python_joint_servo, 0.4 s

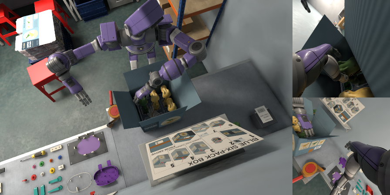R joints 101 75 -28 98 98 -92 -13, 468 -373 1202, 17 0 -99, 81 57 14, 96, tips 15 -36 106, 21 130 107, 4 130 109, -13 131 104. L joints 140 33 -115 115 80 -29 14, 483 -37 1002, 23 -6 -97, -26 96 -12, 62, tips 15 -8 125, 21 -85 126, 4 -85 125, -12 -85 121. Torso joints 410. Base. Camera 877 31 2097, -35 -3 -94, 12 99 -8
right.servo_j([1.771, 1.311, -0.480, 1.712, 1.707, -1.601, -0.222])
right.gripper.move(0.096)
right.move_thumb(0.015, -0.036, 0.106)
right.move_index(0.021, 0.130, 0.107)
right.move_middle(0.004, 0.130, 0.109)
right.move_ring(-0.013, 0.131, 0.104)
left.servo_j([2.446, 0.572, -1.999, 2.007, 1.395, -0.507, 0.239])
left.gripper.move(0.062)
left.move_thumb(0.015, -0.008, 0.125)
left.move_index(0.021, -0.085, 0.126)
left.move_middle(0.004, -0.085, 0.125)
left.move_ring(-0.012, -0.085, 0.121)
torso.move(0.410)
base.move(0.000, 0.000, 0.000)

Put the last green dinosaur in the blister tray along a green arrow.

right.servo_j([1.777, 1.308, -0.480, 1.710, 1.705, -1.606, -0.221])
right.move_thumb(0.015, -0.036, 0.107)
right.move_middle(0.003, 0.130, 0.108)
left.servo_j([2.555, 0.588, -1.916, 1.978, 1.655, -0.601, 0.084])
left.move_index(0.021, -0.086, 0.126)
torso.move(0.409)
